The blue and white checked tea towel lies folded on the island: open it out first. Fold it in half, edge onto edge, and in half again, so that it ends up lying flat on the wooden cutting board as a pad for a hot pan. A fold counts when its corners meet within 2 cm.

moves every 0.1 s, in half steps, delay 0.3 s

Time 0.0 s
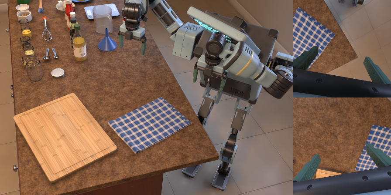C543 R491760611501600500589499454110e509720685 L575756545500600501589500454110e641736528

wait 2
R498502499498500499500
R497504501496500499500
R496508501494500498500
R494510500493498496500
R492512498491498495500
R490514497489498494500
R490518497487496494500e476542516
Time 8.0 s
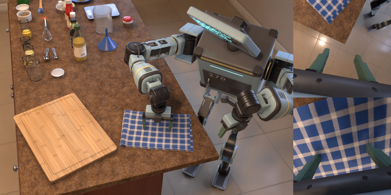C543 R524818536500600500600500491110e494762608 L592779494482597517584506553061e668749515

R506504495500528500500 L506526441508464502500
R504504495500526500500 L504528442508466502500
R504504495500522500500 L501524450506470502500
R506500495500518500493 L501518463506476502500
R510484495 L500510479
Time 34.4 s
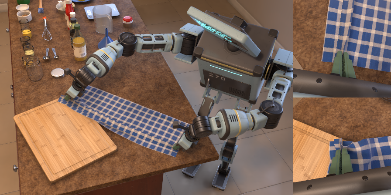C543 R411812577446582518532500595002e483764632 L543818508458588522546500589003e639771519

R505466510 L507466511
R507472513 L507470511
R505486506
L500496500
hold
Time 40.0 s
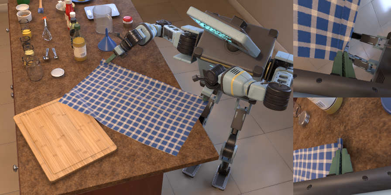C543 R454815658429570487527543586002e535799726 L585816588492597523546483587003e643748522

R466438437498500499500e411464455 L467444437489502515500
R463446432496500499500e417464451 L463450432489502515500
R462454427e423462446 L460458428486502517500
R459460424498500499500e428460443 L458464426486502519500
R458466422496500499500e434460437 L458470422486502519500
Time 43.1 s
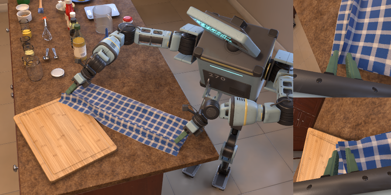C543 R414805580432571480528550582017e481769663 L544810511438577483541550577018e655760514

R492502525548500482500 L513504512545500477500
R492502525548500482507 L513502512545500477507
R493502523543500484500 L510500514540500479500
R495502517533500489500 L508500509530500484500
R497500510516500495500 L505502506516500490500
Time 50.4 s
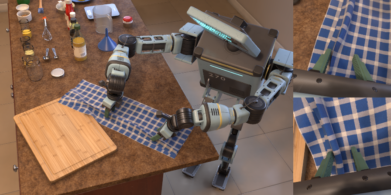C543 R466817558481598509546501589043e483766631 L521817525448581527547501588052e625773528

R494502492500500500512 L496502492500500500512
R495502488 L495502494
R493502487500500500511 L495502494500500500507
R493500487 L496502492
R493500489 L496500492
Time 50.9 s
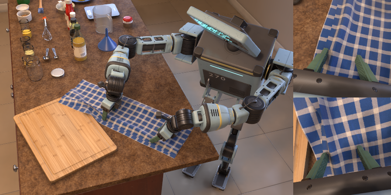C543 R465818557481598509547501588070e484767629 L520817524448581527547501588066e624774528

R496492492 L498492493
R499480497 L499480497500500500495
R500462500e502478501 L499464502e499494502
R500456500 L503456505e504468499
R500470500 L503470505e507472498
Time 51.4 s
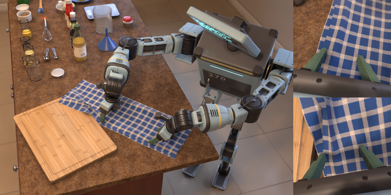C543 R464817554481598509547501589081e485767626 L520816522448581527547501588073e622774529

R500490500
R500500500 L498502499500500500500
hold
hold
hold
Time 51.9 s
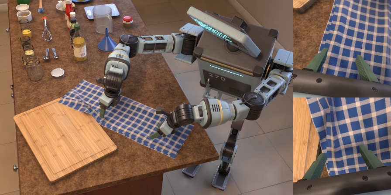C543 R464810554481598509547501588081e485763626 L520809523448581527547501588068e623769529

hold
R479490512503500503500 L521486494500500500497
R457480528506500508497 L545472485
R436476543507500513500 L567460475500500500496
R421478550508500515500 L578456472501500498495
R414486552507500511500e495492522 L587460469497500495500
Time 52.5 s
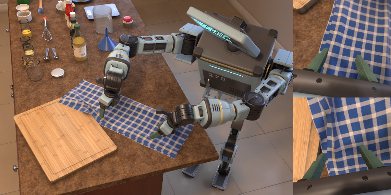C543 R462809555480597510546501589081e485762626 L521808522448581527547501588065e624769528

R415496551506500506495e496498518 L594470469497500491500
R417506551e495502515 L596474468495500488500
R422512547 L596476468494500486500
R451512529499500502500 L596478468492500485500
R486512510499500502489 L598478468492502485500e570470491
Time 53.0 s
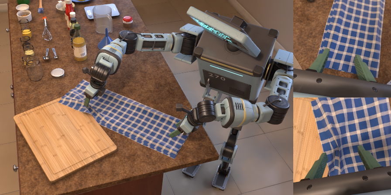C543 R441804568470594516546500589073e484761632 L543798515450583525546502589060e645762517

R503516503 L601480467494502486500
R506518506499500502494 L598482468494500486500
R504520508 L598486470495500484500
R502516507 L598484470494500486500
R503514505 L600488471494500486500
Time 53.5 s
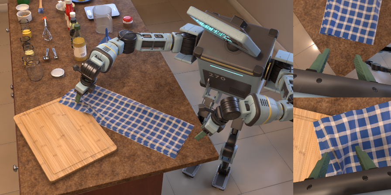C543 R431808575470594516546500589062e483762635 L570791506461590519547502588060e665755513

R503510503 L601490471494500486500e565486508
R502508501 L600492471494500486500
R500506500501500498503 L597494472493500487500
R499502497 L583496478495500490500
R497502495500500500510 L564500483497500491500
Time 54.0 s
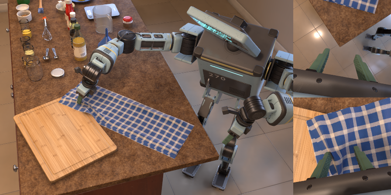C543 R432812576469594516546500589055e482765638 L597788498473595514547500589060e684752514

R494502492 L533500489
R492502491500500500511 L509500497499500497500
R493502489
R495502488500500500510
R495502488
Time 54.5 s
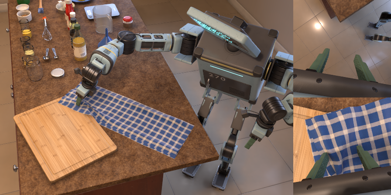C543 R431812575469594516546500589068e482765636 L617787493481598510547500588060e696752516

R495500490
R495490494
R499480497
R500484500
R500494500
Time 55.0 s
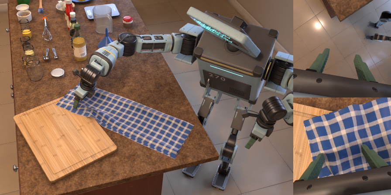C543 R430812572470594516546500589089e483765632 L617787493482598510547500588060e696752516

hold
hold
hold
hold
hold
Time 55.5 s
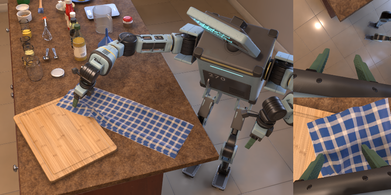C543 R429810572470594516546500589089e483764631 L617787493482598510547500588060e696752516

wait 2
R531470487496514499492
R565444474492530498487e507470492
R586454467492538498500
R594480463490542497496
R596496461490542497500
R598496462491542495497
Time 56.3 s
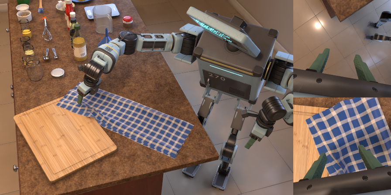C543 R439802569473595516559503581076e484761631 L617787493482598510547500588060e696752516

R601498461491540495500e509492480
R601498461490540497496
R599498460490540497500e512486476
R597500459491538495497e514482475
R597498459491538495500e515488473
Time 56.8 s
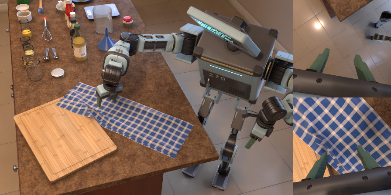C543 R466801558482597517585507552065e486759626 L617787493482598510547500588060e696752516

R597498458490538497496e517492468
R596500457490538497500
R596500455490538497497
R595500452490538497500
R593500452490538497500
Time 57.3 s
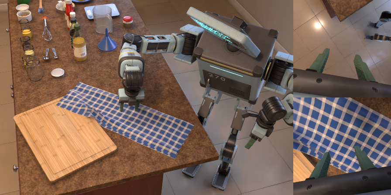C543 R493800548490599513598508518059e490756618 L617787493482598510547500588060e696752516

R593506452490534497500e529496455
R594510450493530496497e534496454
R591516451492528498500e537500451
R589524451492528498500e539506451
R587528450492526498500e544506449
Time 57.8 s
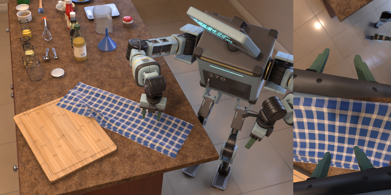C543 R519801535496600507598505483052e497756606 L617787493482598510547500588060e696752516

R585528451492526498497
R572526460494522498500
R554520469496518499500
R530510484
R509502497498502499500
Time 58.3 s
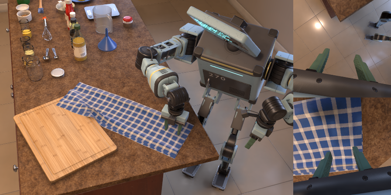C543 R543808522499600502591502459050e508757592 L617787493482598510547500588060e696752516

hold
hold
hold
hold
R507526504501500503500
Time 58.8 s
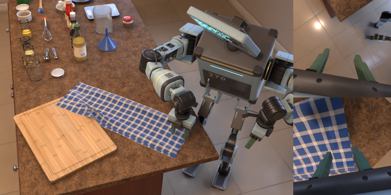C543 R549810519499600500588501453050e513758588 L617787493482598510547500588060e696752516

R513550511503500505500
R510548507
R501528503500498500492
R496512501
R494504505500500500490e497494503 Le498500499
R492504506
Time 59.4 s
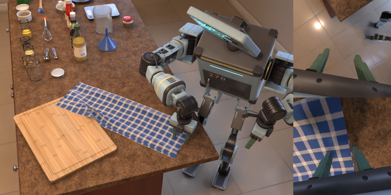C543 R551818521497600501589503454047e513762587 L617787493482598510547500588060e696752516

R488504505502500501490
R487504507
R487504507500500500490
R487504507500500500490
R487504507500500500494
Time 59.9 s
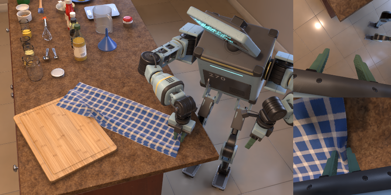C543 R549818522498600501589503454022e511762588 L617787493482598510547500588060e696752516

R487506507
R490506505
R492506504
R493504502
R495494503
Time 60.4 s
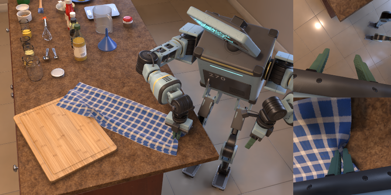C543 R546818523498600501589502454006e509762590 L617787493482598510547500588060e696752516

R495480503
R492462504
R490456505
R492472506
R497490501
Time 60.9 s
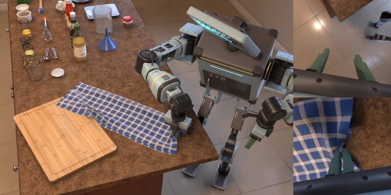C543 R545816524498600501589502454006e508761591 L617787493482598510547500588060e696752516

R500498500
hold
hold
hold
hold
R481484508
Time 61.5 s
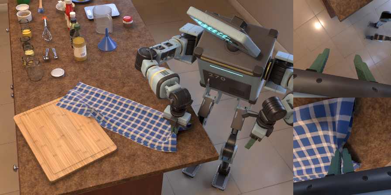C543 R544810525498600501589502454006e508758592 L617787493482598510547500588060e696752516

R458466520e479480525
R437452533e468474542
R425448539e463476551
R417452543
R413458544
R410464545
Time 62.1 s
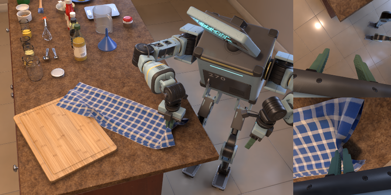C543 R535804528498600501589503454006e503755598 L617787493482598510547500588060e696752516

R408470546
R408476546e472496556
R408480546498500499500e473498559
R408484546e476504557
R407488548498500499500e479506554
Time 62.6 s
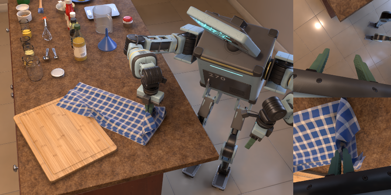C543 R511793540498600501589502454006e493753614 L617787493482598510547500588060e696752516

R405492548496502499500e481508555
R405496548492502498500e481510553
R405500548490500497500
R408502546489500496500
R408504546487500494500
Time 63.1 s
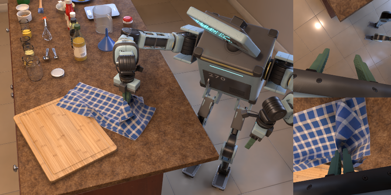C543 R485789553499600498589500454006e486754629 L617787493482598510547500588060e696752516

R408504546487500494500
R410510547483500493500
R410514545479500493500e493514536
R410520545477500493500e495510534
R415524542478500491500e498516520
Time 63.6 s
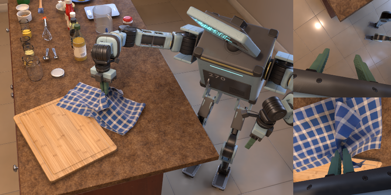C543 R459789565504599487588490454006e482759642 L617787493482598510547500588060e696752516

R423534538474500490500
R430546536468500488500
R435550532466500487500
R443556528472500489490
R460544519483500495500
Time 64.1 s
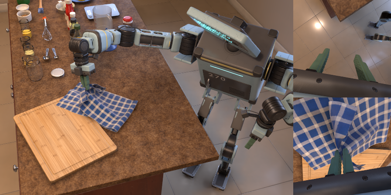C543 R436796577514593466587472459006e481764649 L617787493482598510547500588060e696752516

R478530510
R490514505
hold
hold
R500500500
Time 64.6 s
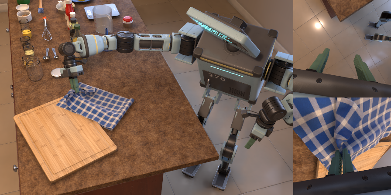C543 R423808583521583448584457466005e481770645 L617787493482598510547500588060e696752516

hold
hold
hold
hold
hold
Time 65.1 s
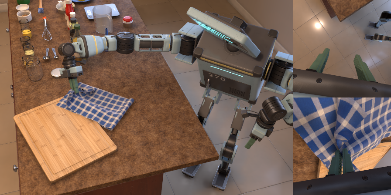C543 R422808583521583448584458466005e481770644 L617787493482598510547500588060e696752516

R500506500506506508500
R498512499514514517500
R499512502516514522500
R500508500519506525500
R500508500521502528510
R496506501519500527509e500492519
R490504505516500524525
